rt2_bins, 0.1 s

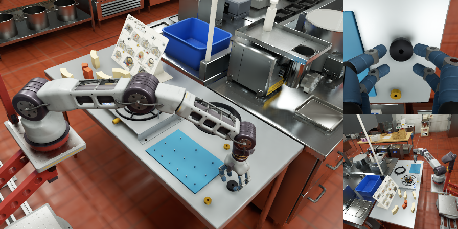R 729 -621 43, 0 1 -100, 0 -100 -1, 41, tips 18 -29 146, 18 28 146, -18 28 146, -18 -28 146. Base. Camera 31 -988 1012, 52 55 -65, 74 -67 3

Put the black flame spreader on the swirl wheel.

0 129 128 122 128 128 128 164 128 128 128 128 128 128 128 128 128 128 127 128 128 128 128
